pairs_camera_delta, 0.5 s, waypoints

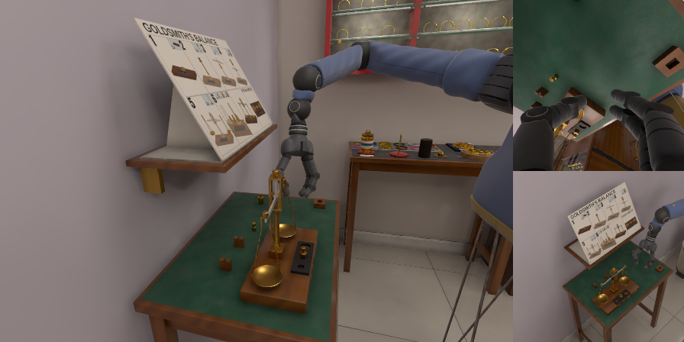R 126 61 887, -5 100 -4, 95 6 31, 39, tips 0 -32 177, 15 30 178, -15 30 178. Base. Camera 462, -4 -94 -33

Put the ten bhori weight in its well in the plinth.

position x=-45 y=-15 z=+81 rotation rx=-11.3 ry=+32.0 rz=+0.0 grip=-1 thumb thumb_x=+0 thumb_y=+0 thumb_z=+0 index index_x=+0 index_y=+0 index_z=+0 middle middle_x=+0 middle_y=+0 middle_z=+0 | base forward=+0 left=+0 turn_left=+0.0
